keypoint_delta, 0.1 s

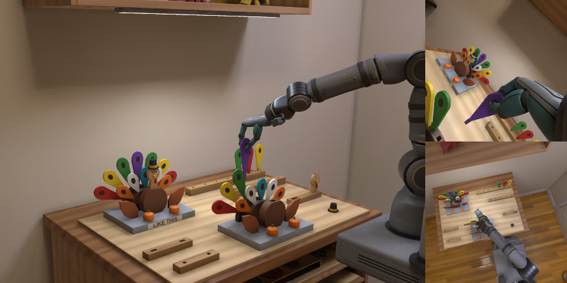R 107 348 1397, -19 97 13, -81 -22 54, 0, tips 15 39 102, 18 54 107, 3 48 106. Base. Camera 1464, 0 23 97, 100 -2 0

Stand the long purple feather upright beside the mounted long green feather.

R515520467502500499502500499t501518490i500491498m501491496 B500500500
